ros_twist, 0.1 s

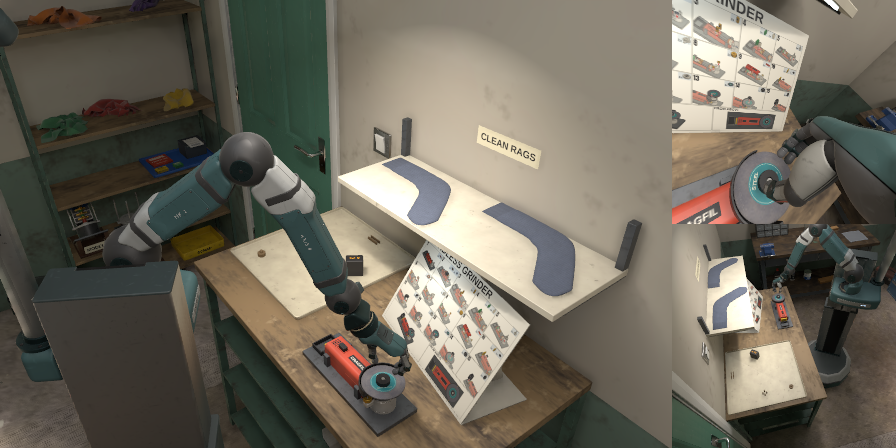R -3 -526 156, 21 5 -98, -41 -90 -13, 37, tips 15 21 124, 21 73 125, 4 73 125. Base. Camera -935 -356 1139, 84 -6 -54, -8 -100 -2

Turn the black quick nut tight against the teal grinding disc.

twist: {linear: {x: -0.003, y: 0.012, z: -0.020}, angular: {x: -0.25, y: 0.87, z: 1.44}}
gripper: {position: 0.037}
thumb: {thumb_x: 0.000, thumb_y: 0.000, thumb_z: 0.000}
index: {index_x: 0.000, index_y: 0.000, index_z: 0.000}
middle: {middle_x: 0.000, middle_y: 0.000, middle_z: 0.000}
cmd_vel: {linear: {x: 0.000, y: 0.000}, angular: {z: 0.00}}
